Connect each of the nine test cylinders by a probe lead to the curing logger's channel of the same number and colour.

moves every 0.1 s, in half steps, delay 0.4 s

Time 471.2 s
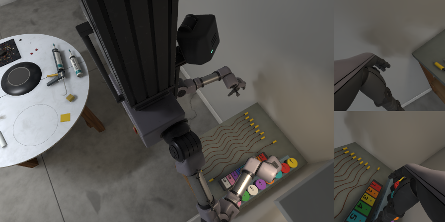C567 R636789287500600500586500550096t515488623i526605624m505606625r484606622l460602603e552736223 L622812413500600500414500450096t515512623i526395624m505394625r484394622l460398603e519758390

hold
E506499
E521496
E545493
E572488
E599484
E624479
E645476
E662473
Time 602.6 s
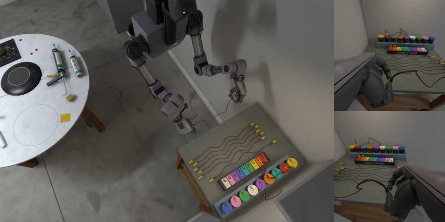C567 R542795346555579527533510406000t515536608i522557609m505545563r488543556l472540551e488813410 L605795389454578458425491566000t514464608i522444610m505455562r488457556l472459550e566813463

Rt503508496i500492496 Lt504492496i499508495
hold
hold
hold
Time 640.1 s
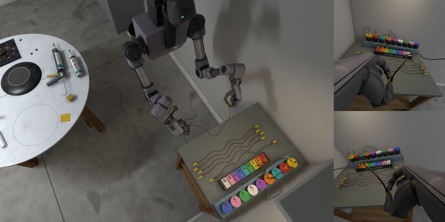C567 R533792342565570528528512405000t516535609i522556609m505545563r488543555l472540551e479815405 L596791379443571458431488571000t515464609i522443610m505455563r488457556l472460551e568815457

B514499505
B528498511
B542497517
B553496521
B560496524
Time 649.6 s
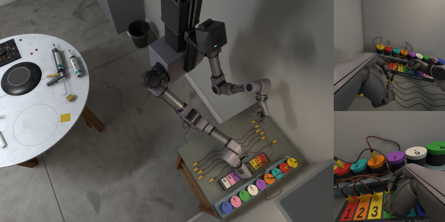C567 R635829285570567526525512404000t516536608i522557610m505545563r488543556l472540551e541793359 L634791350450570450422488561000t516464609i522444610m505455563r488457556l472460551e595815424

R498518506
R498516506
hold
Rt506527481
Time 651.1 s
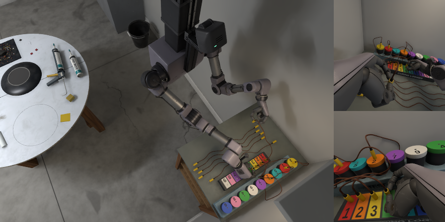C567 R635830285568568527525513404001t514535609i522557609m505545563r488543556l472540550e542792358 L634791351450570450422488561000t516464609i522444610m505455563r488457556l472460551e595815424

Ri500502500m500499505r500498504l500499503
R500496500t501499500m500499506r500497506l501498505
Rm500500506r500497507l501498506
Rm500500506r500499506l500499505
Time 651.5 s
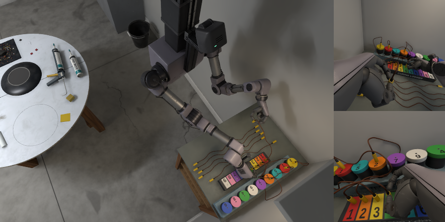C567 R635825286566570528524516404007t514531609i522561609m505545563r488543556l472540551e543790357 L634791351450570450422488561000t516464609i522444610m505455563r488457556l472460551e595815424

Rt501503499i500499500m500500506r500500505l500500505
Rt500506499i499495500l500500503
hold
Rt500504500i500495500
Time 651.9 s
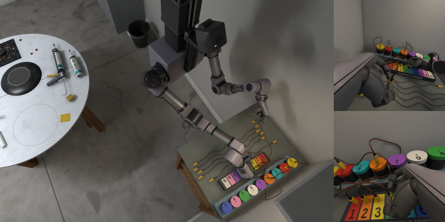C567 R635825286566570528524516404007t515531609i522561609m505544570r489540563l473538557e543789357 L634791351450570450422488561000t516464609i522444610m505455563r488457556l472460551e595815424

Rt500502500i499495500
Rt500502500i499495500
Rt500503500i499495500
Rt500499500i500499499
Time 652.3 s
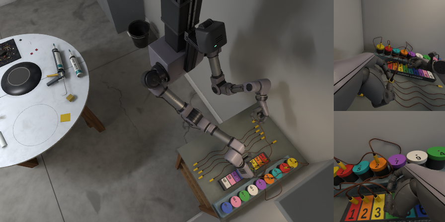C567 R635825286566570528524516404000t515536608i522556609m505544574r489540566l473538559e543789357 L634791351450570450422488561000t516464609i522444610m505455563r488457556l472460551e595815424

Rt501507497i499493496m500500498r500500498l500500499
Rt502513493i499487491m500500497r500500497l500500497
Rt503517490i499484488
Rm500500497r500500497
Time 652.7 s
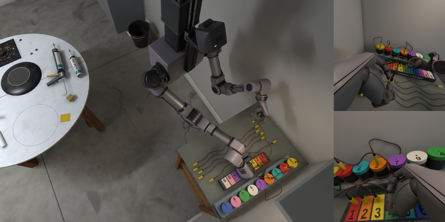C567 R635825285566570528524516404000t515537609i521553610m505544574r489540566l473538559e543789357 L634791351450570450422488561000t516464609i522444610m505455563r488457556l472460551e595815424

Ri499484488m500500497r500500497l500500498
R499508502m500500497l500500498 Lt501492496i499507496
R498514503m500500497r500500497l500500498
R495522506m500500497l500500498
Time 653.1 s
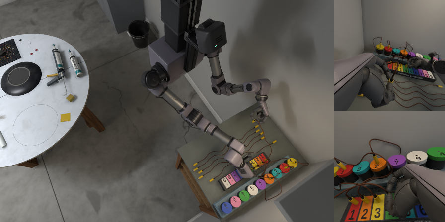C567 R635825285566570528524516404000t515537609i521553610m505544571r489540563l473538557e543789357 L634791351450570450422488561000t516464609i522444610m505455563r488457556l472460551e595815424

R493530509m500500497r500501497l500501498
R491540511
R490548515i499484489m500500497r500501498l500501498
R493542515
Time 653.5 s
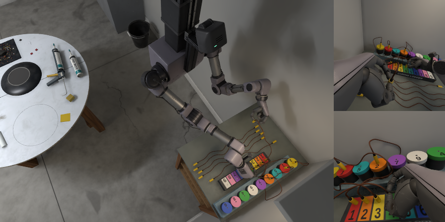C567 R635825285567569528524515404000t515537608i521553610m505544567r489540559l473538554e543790357 L634791350450570450422488561000t515464609i522444610m505455563r488457556l472460551e595815424

R496540518t502518491m500501498r500501498l500501498
Rt502511495i499487493
R507524521t502512495r500501499l500501499
R509518517
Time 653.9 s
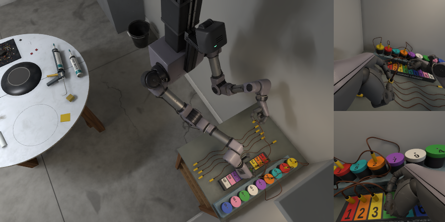C567 R633829285566570527524515404000t516542605i521550607m505544564r488541557l473539552e542792358 L634791350450570450422488561000t515464609i522444610m505455563r488457556l472460551e595815424

R513512515r500501500
R516500512
R517490511
R518488509t502510495i499489493m500501499r500501499l500501499
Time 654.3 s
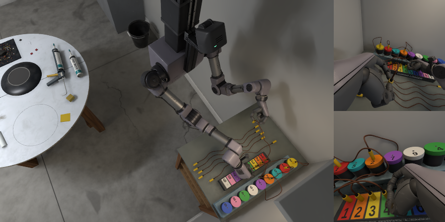C567 R633829285567569527524515404000t516542605i521550607m505545563r488542556l472540551e542792358 L633791350450570450422488561000t515464609i522444610m505455563r488457556l472460551e595815424

Rt501505498i499493496m500501497r500501498l500501498
Rt501500500i500498499
Rt500497501i500500501m500500499r500500499l500500501
Ri500501500m500499503r500499502l500499503
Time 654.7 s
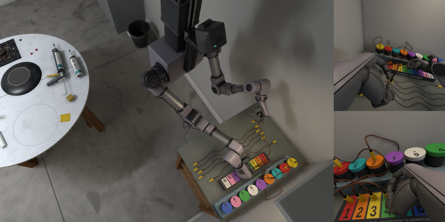C567 R634827285566570528524516404000t515542606i521550608m505545562r488544555l472540550e543790357 L633792351450570450422488561000t515464609i522444610m505455563r488457556l472460551e595815424

Rm500498505r500498504l500498504
R502500501m500499506r500498505
Rm500499504l500499502
Ri500499500l500500502
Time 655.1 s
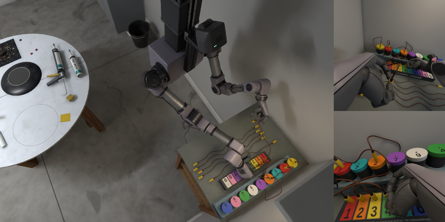C567 R635827286566570528524516404000t515539607i521550608m505545561r488543554l472541550e543790357 L633791351450570450422488561000t515464609i522444610m505455563r488457556l472460551e595815424

Rt500501500m500500501r500500501
Ri500499500m500500501l500500501
R500500500r500500501
Rt500498501i500504501m500500503r500499502l500499502
Rt501493501i501509501m500500505r500499505l500499504
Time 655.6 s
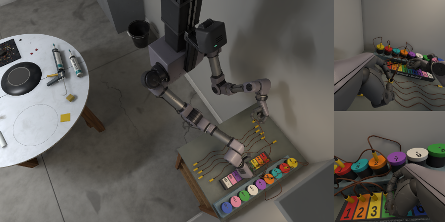C567 R635827286566570528524516404000t515539607i521550608m505544567r488542560l473539555e543790357 L634791351450570450422488561000t515464609i522444610m505455563r488457556l472460551e595815424

R500500500t500491501i501512501m500500506r500499505l500499504 Lt503492496
Rr500499504l500499503
hold
Rr500500501
hold
R500498500
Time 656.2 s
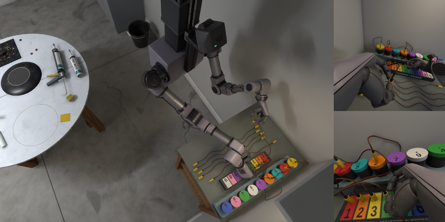C567 R635827286566570528524516404006t515531608i522561609m505544574r489540565l473538559e543790357 L634791351450570450422488561000t515464609i522443610m505455563r488457556l472460551e595815424

hold
R494494501
R481486495
R467474490
R461458485
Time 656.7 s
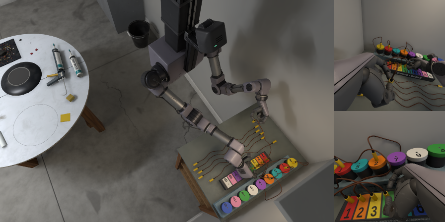C567 R635827286566570528524516404008t515530608i522563609m505544574r489540566l473537559e543790357 L634791351450570450422488561000t515464609i522443610m505455563r488457556l472460551e595815424

R463452486
R479470491
hold
hold
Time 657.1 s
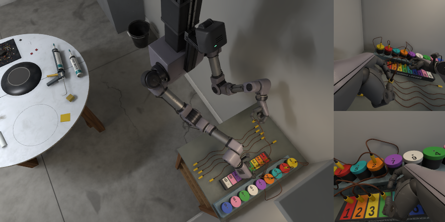C567 R630823284566570528524516404008t515530608i522563609m505544574r489540566l473537559e540793357 L634791351450570450422488561000t515464609i522443610m505455563r488457556l472460551e595815424

hold
R500500500
hold
R488494506
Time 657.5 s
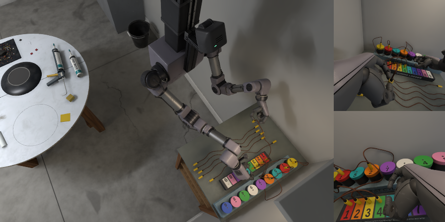C567 R627817283566570528524516404008t515530608i522563609m505544574r489540566l473537559e539794357 L634791351450570450422488561000t515464609i522443610m505455563r488457556l472460551e595815424

R467484512500496500500
R443472524500494500500
R424462532498492499500
R413456539498490499500
R409452541498490499500
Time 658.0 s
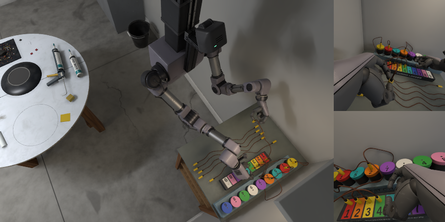C567 R624816284566570529525516405008t515530608i522563609m505544574r489540566l473537559e538797358 L634791351450570450422488561000t515464609i522443610m505455563r488457556l472460551e595815424

R408452540500490500500
R407450541500488500500
R408452542499488502500
R407452541497488500500
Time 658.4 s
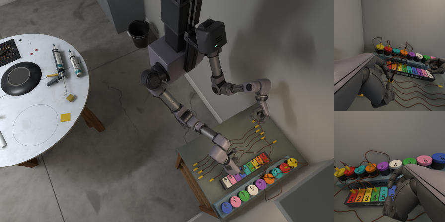C567 R604805293565570532531514406008t515530608i522563609m505544574r489540566l473537559e531807364 L634791351450570450422488561000t515464609i522443610m505455563r488457556l472460551e595815424

R416458539498490499500
R431464532500492500500
R458476521
R484490508502496501500
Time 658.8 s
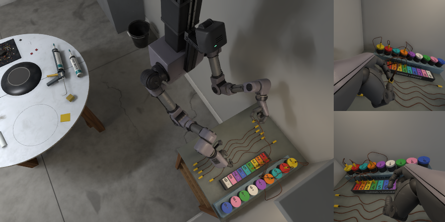C567 R586797301562570535537513408008t515530608i522563609m505544574r489540566l473537559e521813364 L634791351450570450422488561000t515464609i522443610m505455563r488457556l472460551e595815424

hold
hold
hold
hold
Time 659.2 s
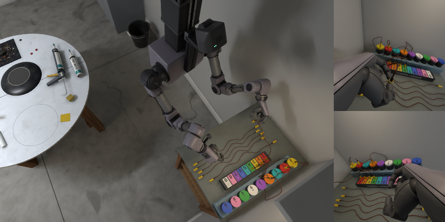C567 R576791305561570536540512409008t515530608i522563609m505544574r489540566l473537559e515815361 L634791351450570450422488561000t515464609i522443610m505455563r488457556l472460551e595815424

hold
R501500498
hold
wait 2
B502494495
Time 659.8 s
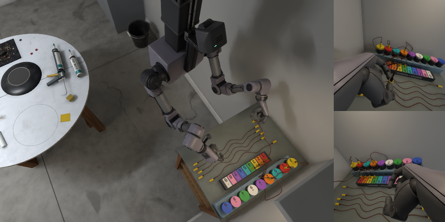C567 R577791305561570537541513410008t515530608i522563609m505544574r489540566l473537559e515815360 L634791351450570450422488561000t515464609i522443610m505455563r488457556l472460551e595815424

B505481484
B508465470
B510455462
B510454461
B509463468
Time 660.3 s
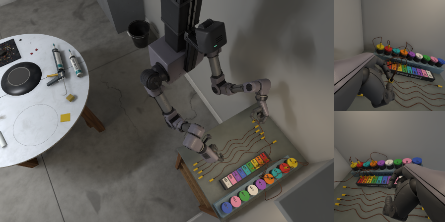C567 R575792304561570537540513409008t515530608i522563609m505544574r489540566l473537559e511815358 L632791349449571451422488562000t515464609i522443610m505455563r488457556l472460551e593815420

B505477480
hold
hold
hold
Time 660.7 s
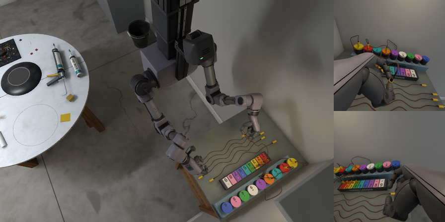C567 R545791282565570529529513405008t515530608i522563609m505544574r489540566l473537559e491815345 L607791320444570457430488571000t515464609i522443610m505455563r488457556l472460551e578815398

hold
hold
hold
R500500500
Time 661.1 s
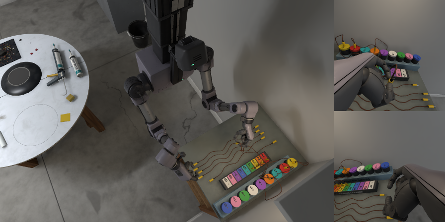C567 R542792281565570529528513405008t515530608i522563609m505544574r489540566l473537559e488815344 L605791318443571457431488571000t515464609i522443610m505455563r488457556l472460551e577815396

hold
hold
hold
hold
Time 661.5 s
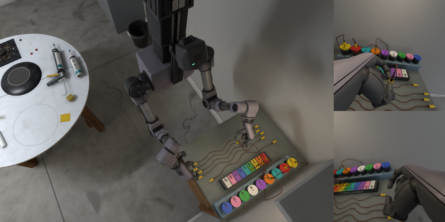C567 R542792281565570528528513405008t515530608i522563609m505544574r489540566l473537559e488815344 L605791318443570457431488571000t515464609i522443610m505455563r488457556l472460551e577815396

L508494466500496500500
L516490428499490502500
L519484404497486501500t502491495i499508496
L522484399497484501500t502489494i499509494
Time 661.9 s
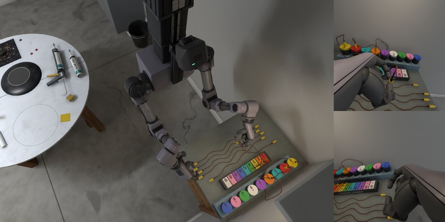C567 R542791281565570528528513405008t515530608i522563609m505544574r489540566l473537559e488815344 L605791318443570457431488571000t515464609i522443610m505455563r488457556l472460551e577815396

L523486397497484501500t502487493i499511493
L522488395497484501500t503486492i499513492
L520492394498482499500t504485491i499514491
L519496395498480499500t505483490i499515490
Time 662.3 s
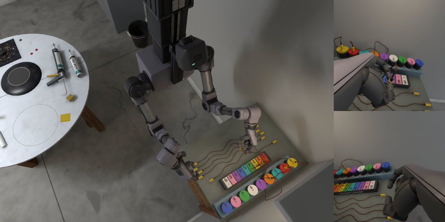C567 R542791280565570528528513405008t515530608i522563609m505544574r489540566l473537559e488815344 L608789303446570453426488567000t515464609i522443610m505455563r488457556l472460551e574807384

L517502396496480500500
L517512396496478500500
L512532405497476501500t504483490
L507550416498476499500
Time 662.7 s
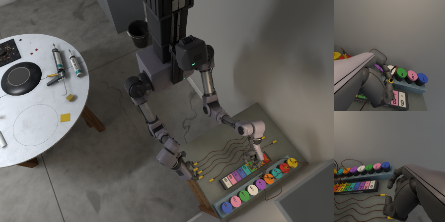C567 R542791281565570528528513405008t515530608i522563609m505544574r489540566l473537559e488815344 L613787281451569447419487558000t515464609i522443610m505455563r488457556l472460551e574795373

L501564443497484498500
L497560473497492498500
L496542491
L498514496t504485492i499514491
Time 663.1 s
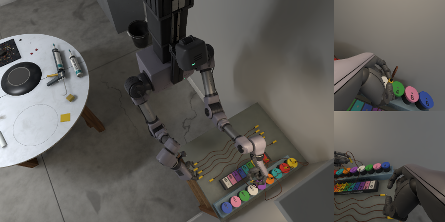C567 R542791281565570528528513405008t515530608i522563609m505544574r489540566l473537559e488815344 L617792259459568439412487545000t515464609i522443610m505455563r488457556l472460551e573784365

Lt503490495i499510495
Lt503492496i499508496
hold
hold
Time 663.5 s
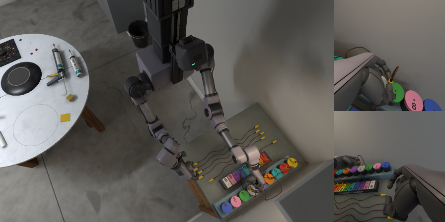C567 R542791281565570528528513405008t515530608i522563609m505544574r489540566l473537559e488815344 L616802254463567436409489541000t515464609i522443610m505455563r488457556l472460551e572784365

hold
L499502502
hold
hold
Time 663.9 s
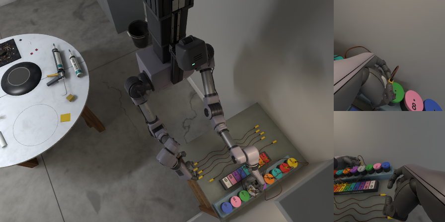C567 R542791281565570528528513405008t515530608i522563609m505544574r489540566l473537559e488815344 L616802254463567436409489541000t515464609i522443610m505455563r488457556l472460551e572784365

hold
L486494492
L474494485
L479504488
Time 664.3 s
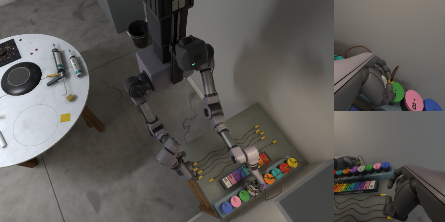C567 R542791281565570528528513405008t515530608i522563609m505544574r489540566l473537559e488815344 L616802254463567436409489541000t515464609i522443610m505455563r488457556l472460551e572784365

L493520496
L499528502498500499500
L500526500
L499516490
